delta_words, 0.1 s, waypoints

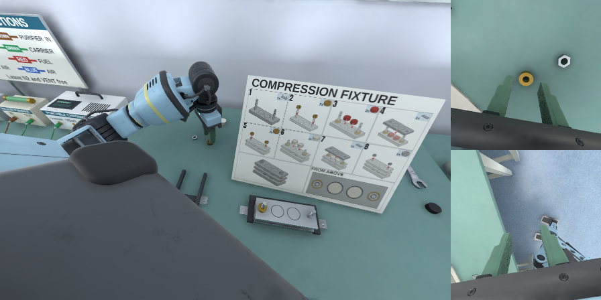R 427 299 -137, 2 100 1, -16 1 -99, 41. L -56 432 432, 1 100 0, -47 0 88, 37. Base. Head 39 50. Camera 471, 0 76 65, 100 0 0

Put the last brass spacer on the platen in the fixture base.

R down 1 away 1 tipaway 0 L down 26 tipright 1 B500500500 E498500
